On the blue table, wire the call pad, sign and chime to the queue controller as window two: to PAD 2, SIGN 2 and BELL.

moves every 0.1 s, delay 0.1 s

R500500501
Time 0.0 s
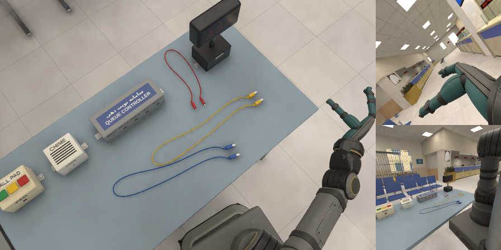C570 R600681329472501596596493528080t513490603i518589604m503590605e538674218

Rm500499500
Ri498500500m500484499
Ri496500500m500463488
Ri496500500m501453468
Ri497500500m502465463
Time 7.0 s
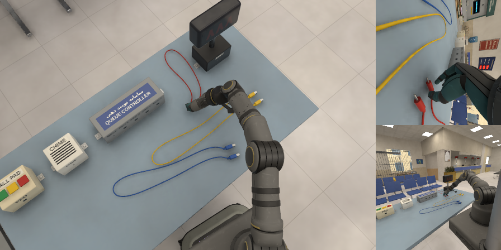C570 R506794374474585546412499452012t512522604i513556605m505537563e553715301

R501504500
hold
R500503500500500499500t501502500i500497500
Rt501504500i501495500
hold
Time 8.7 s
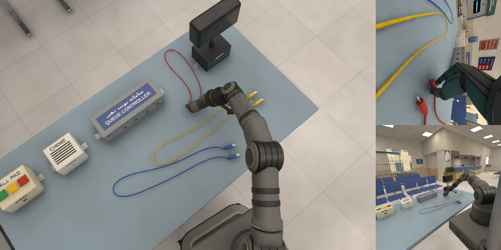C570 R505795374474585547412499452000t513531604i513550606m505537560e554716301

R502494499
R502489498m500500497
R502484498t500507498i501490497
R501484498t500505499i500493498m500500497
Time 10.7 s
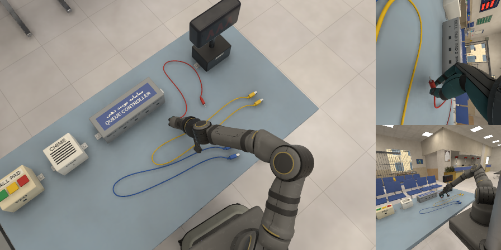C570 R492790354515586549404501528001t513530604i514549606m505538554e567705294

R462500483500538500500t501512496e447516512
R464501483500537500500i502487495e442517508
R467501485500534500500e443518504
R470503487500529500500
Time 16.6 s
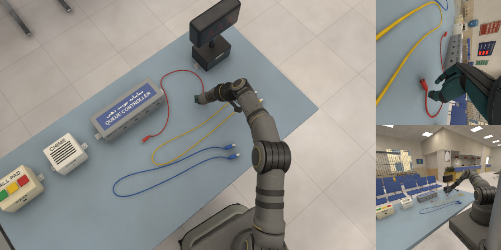C570 R515789380484585550405500469011t513522605i513557605m506536562e557711299

hold
R500501500
R500507499500499500500
R500514498500498500500
R500518499
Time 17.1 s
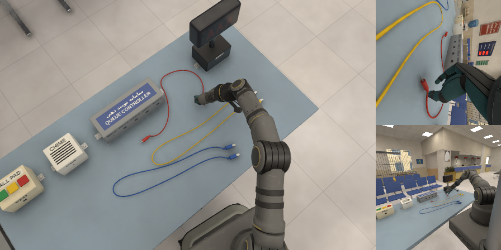C570 R515791380483585550405500468011t513522605i513557605m506536562e557712299

R500516499
hold
R500503500
Rt501506500i500496500
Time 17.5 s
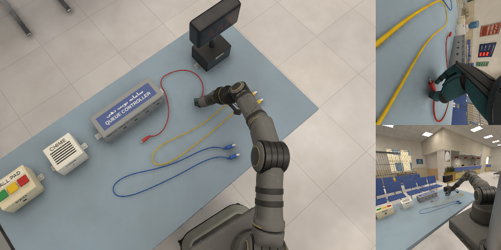C570 R515795379483585550405500467011t512523605i513557605m506536562e557715300

hold
Rt501506500i500495500
Rt501506500i501495500
R501503500t501506500i501494500
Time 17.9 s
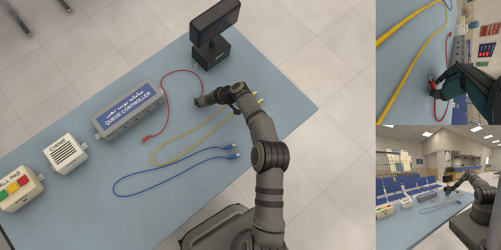C570 R515795379483585550405500467006t512527605i512555606m506536562e557715300

Rt501506500i501493500
Rt501506500i501492500
Rt501502499i501493499
Rt501505498i502491497
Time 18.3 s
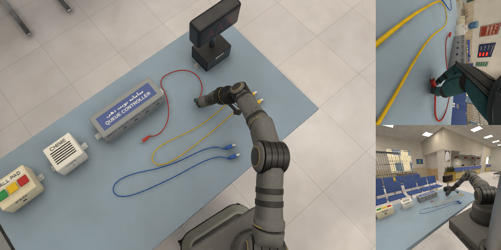C570 R514795379482585550406499467000t512532605i512553607m506536562e557715300

Rt501509496i502487495m500500498
Rt501512495i502485494m500500497
hold
R502502500t501511496m500500497
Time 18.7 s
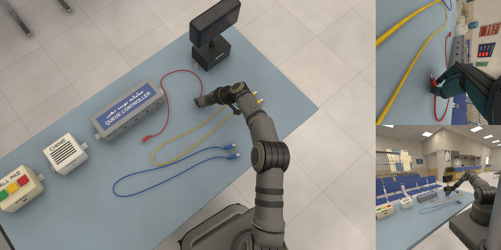C570 R514795379482585550406499467000t513533604i513552606m506537560e557715300

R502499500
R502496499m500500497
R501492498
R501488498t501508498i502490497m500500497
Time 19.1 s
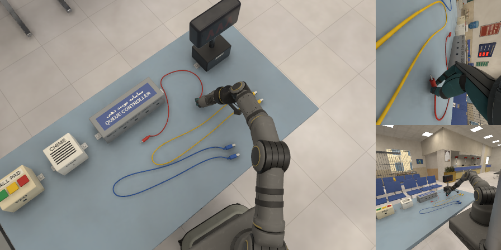C570 R515795379483585550405500467000t512532604i513551606m506537557e557714300

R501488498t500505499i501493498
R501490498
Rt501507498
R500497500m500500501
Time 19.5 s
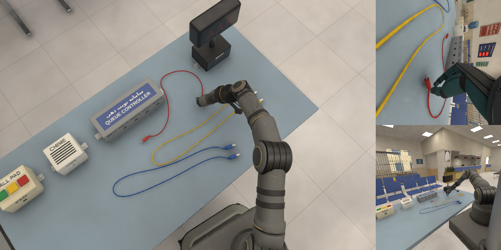C570 R515791378483585550405500467000t512535604i514547605m506537555e558711299

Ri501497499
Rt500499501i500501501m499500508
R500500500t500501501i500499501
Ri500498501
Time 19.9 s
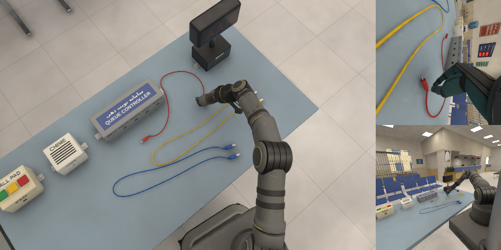C570 R515790378483585550405500467000t513535604i514547605m505536559e558711299

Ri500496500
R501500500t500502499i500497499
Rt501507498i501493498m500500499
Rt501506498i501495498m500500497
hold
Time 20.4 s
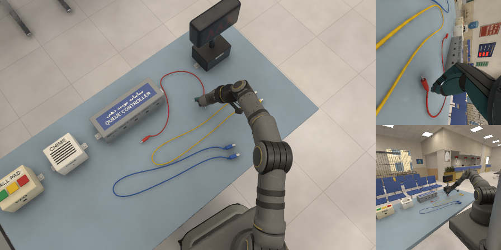C570 R515791378483585550405500467000t513536605i514545606m505537562e558711299

Ri501496499
Rt500499500i500501500m501500500
Rt500490500i499508500m500500502
Rt500486500i499511500m500500503
Rm500500502
hold
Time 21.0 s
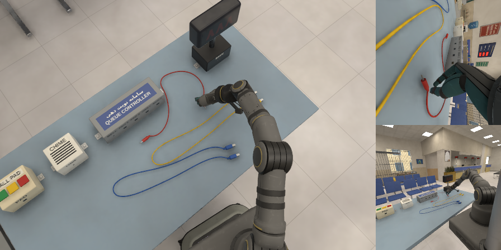C570 R515791378483585550405500467005t513527605i513553606m505537562e558711299

hold
hold
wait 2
R500501499499500500500
R501507495496502499500
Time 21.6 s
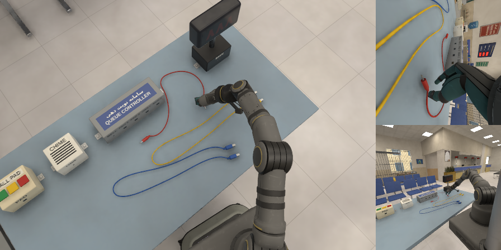C570 R515791378483585550405500467011t513522605i513556606m505537562e558711299

R502512493494503498500
R502515494495502498500
R501513496497501499500
R500508498
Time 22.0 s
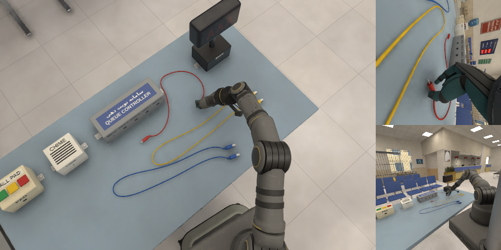C570 R516795376486588545405500470011t513522605i513557606m505537562e557712299

hold
Rt500502500i500497500
R500504500t501506500i501494500
Ri501493500
Rt501505500i501492500
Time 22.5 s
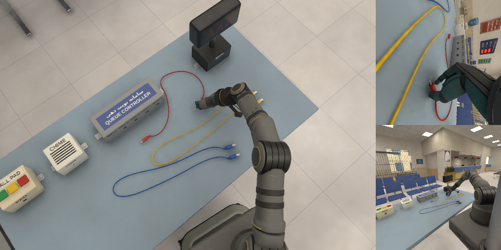C570 R516795376485588545405499470009t512524605i512555606m505537562e557712299

Rt500505500i501491499
Rt500505500i501489499
Rt500505500i502489498
Rt500502499i501491498
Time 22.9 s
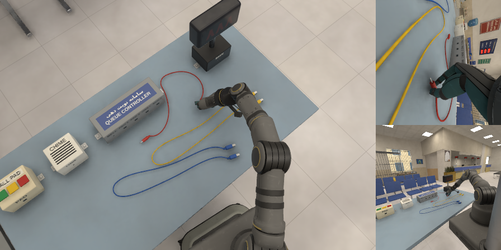C570 R516795376485588545405499470002t512530605i513552607m505537562e557712299

Rt501505498i502488496m500500499
Rt501509496i503484494m500500497
Rt501511496i503483494
R502504500m500500497
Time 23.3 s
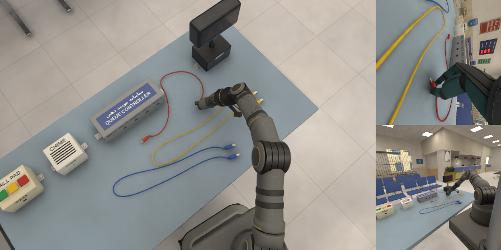C570 R516795376485588545405499470000t513531604i513550607m505537560e557712299

R502502500m500500497
R502499500
R502495499m500500497
R501492498t501510497i502486496
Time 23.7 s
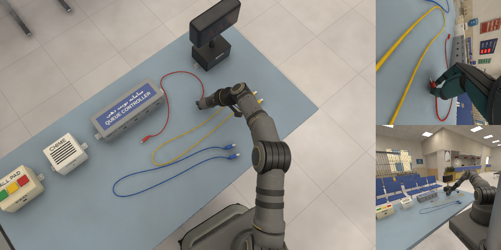C570 R516795376485588545405500470000t513530604i513549606m505537558e557712299

R501490498t501507498i502490497m500500498
R500492499t501505499i501492498m500501498
Rt501507498m500500499
Rm500500501
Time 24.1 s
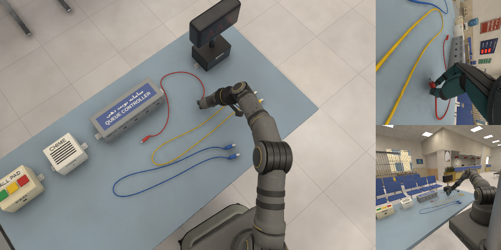C570 R516792375486588545405500470002t513529605i513548607m505537555e557709298

R500499500
hold
hold
hold
R496500497500508500500
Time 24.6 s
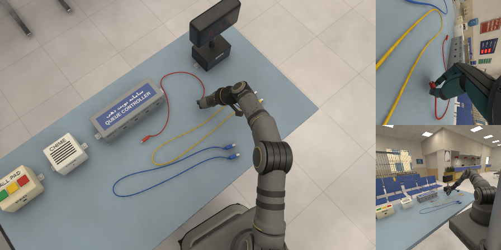C570 R516792375486588545405500470001t513529605i513549607m505537556e557709298

R491499494500518500500
R486498491500527500500
R484498490500533500500t501509497
R483498489500536500500t501510497i501491497m500500499
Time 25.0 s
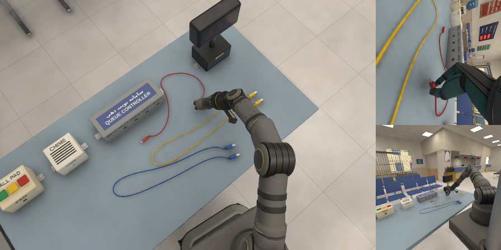C570 R513791373496588547400500493001t513529605i513549607m505537556e557704296

R482500487500539500500t501511496i502489496
R482501486499539499500t501511496i502488496m500500498e528505500
R483500486499539499500t501513496i502487496e527516506
R483496489500539499500i502487495m500501498e508516508
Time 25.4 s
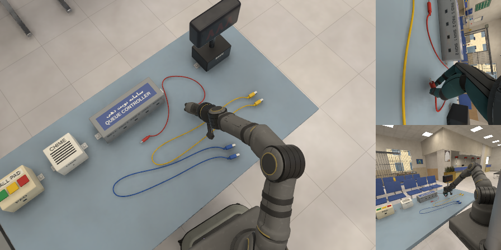C570 R507792368518589542408500540001t513530604i513549606m506537554e560699292

R482495491501540500500e485512509
R481498491501540500500t501512496e470510509
R481500492501540499500e461513510
R481502492501540499500e457517509
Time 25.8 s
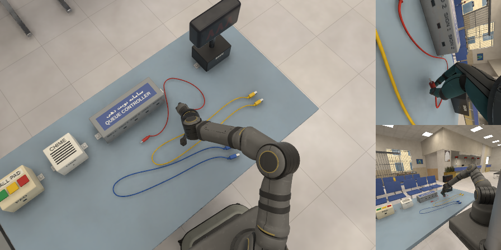C570 R501791364538589526443500582001t513530605i513548606m506538553e556705296

R481502493501539499500e455521508
R482504494500537499500
R484504495500533499500
R485505495500526499500
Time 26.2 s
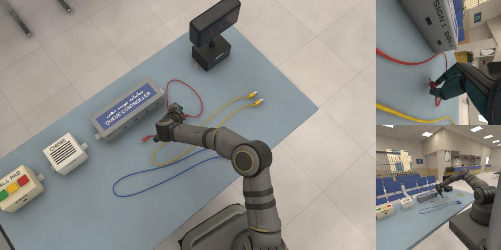C570 R495792361546589508482500598001t513530605i513548606m506538553e544711298

R485506495501519500500
R487509495501511500500t502509497i502491497
R489510497t502506498i501494498m500499501
R494507498t502507498m500499502
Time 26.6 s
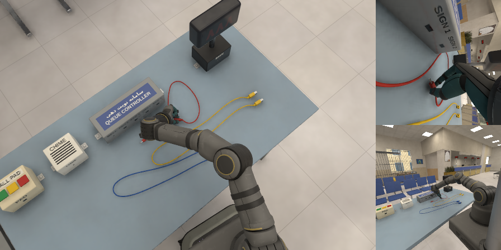C570 R490795359547588498504500600001t513529605i513549606m506538553e533719298

R497504499
Rt501509498i501492498
R499504500499499500500t501510497i501490497
Rt502511497i502489497m500500499
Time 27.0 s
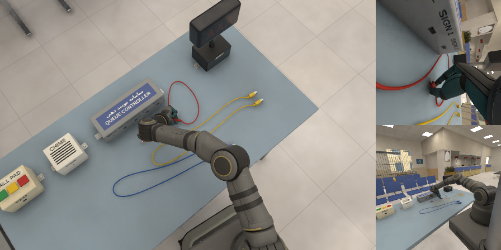C570 R489795358547588499505499600001t513530605i513549606m506537555e531720298

R499504500t502511496i502488496
Rt502509497i502491497
Rt500503499i500497499
Rt500499500i500501500m500500501
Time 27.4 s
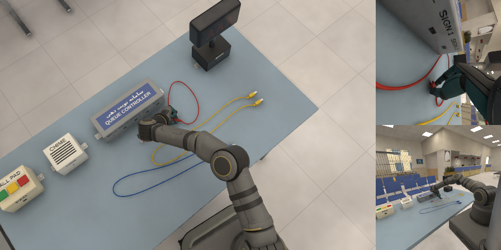C570 R489795358547588499505499600001t513530605i513549606m506537554e531720298

Rt500499500i500502500
Rt500498500i500502500
Rt500498500i499503500
Rt500495500i499507500m500500501
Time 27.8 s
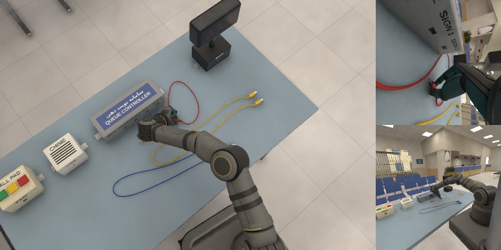C570 R489795358547588499505499600004t512527605i513550606m506537555e530720298

Rt500492499i499510499m500500502
Rt501491499
Rt501492500i499509500m500498504
Ri500507500m500499504
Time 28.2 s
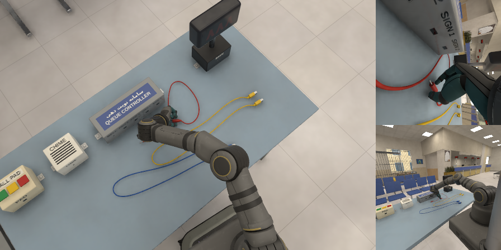C570 R489795358547588498505499600013t512521604i512556604m506537557e530721298

R501500501t501501500i500502500m500500505
R501496501t501507500i501495500m500501502
R501490501t502511499i502489499m500500498
R500483500i501491499
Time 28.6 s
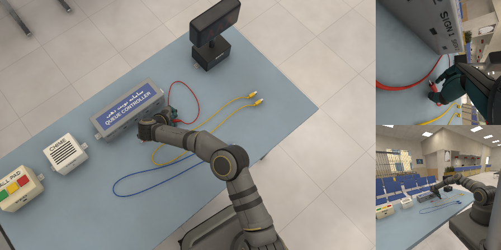C570 R489795358547588498504500600012t512522604i513557605m506537561e531720298

R502474497t501508498i501493498m500500497
R505468494t500496501i499504501m499500503
R507465493
R507467493t499494502i499505502
